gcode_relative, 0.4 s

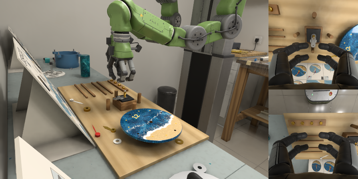R 444 -120 136, 0 0 -100, 0 100 0, 27, tips 18 -22 131, 18 21 131, -18 21 131, -18 -21 131. L 536 81 125, -1 1 -100, 0 100 1, 23, tips 18 20 130, 18 -19 131, -18 -19 131, -18 19 131. Base. Camera 880 660 340, -54 -76 -35, -83 56 6

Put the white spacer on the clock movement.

T1 G91 G1 X-1.3 Y0.0 Z0.6 A0.0 B0.0 C0.0 S26.7
T2 G91 G1 X-1.3 Y0.1 Z0.8 A0.0 B0.0 C0.0 S22.5
M100 (base) 8.2 -0.3 0.0
